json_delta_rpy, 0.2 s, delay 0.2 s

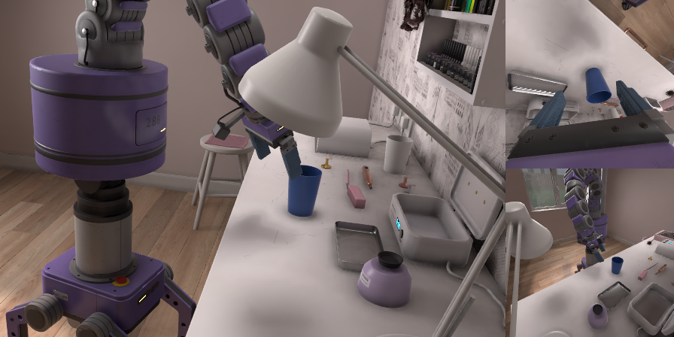R 550 -154 142, 20 45 -87, -84 54 8, 94. Base. Camera 817 -1060 463, -31 89 -34, 93 36 9

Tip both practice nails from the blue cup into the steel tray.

{"arm": {"position": {"x": 3.8, "y": 7.3, "z": -15.5}, "rotation": {"roll": 1.6, "pitch": -2.5, "yaw": 6.0}}}
